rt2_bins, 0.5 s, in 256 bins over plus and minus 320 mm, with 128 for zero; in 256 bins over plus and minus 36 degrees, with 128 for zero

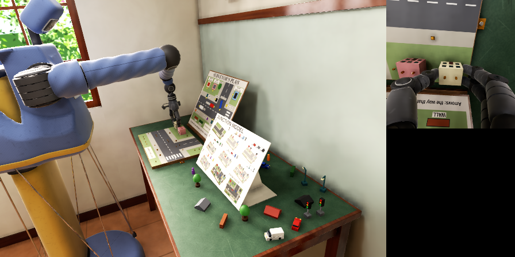R 688 338 65, 7 0 -100, -7 100 0, 45, tips 0 -35 177, 15 33 178, -15 33 178. Base. Camera 384 -1256 702, 23 89 -39, 95 -29 -10

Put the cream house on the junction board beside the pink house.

0 128 128 123 128 128 128 204 128 128 128 128 128 128 128 128 128 128 128 128
